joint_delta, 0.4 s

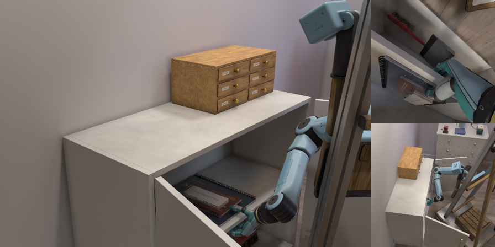R joints -17 113 52 121 2 -93 116, 475 400 441, 73 68 -5, -4 -3 -100, 40, tips 15 19 125, 21 74 126, 4 74 125, -12 75 122, -28 76 109. Torso joints 429. Camera -793 647 1270, 94 -6 -35, -6 -100 0

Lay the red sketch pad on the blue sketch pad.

R514491438566446499500521t500488500i500511500m500512500r500511500l500512500
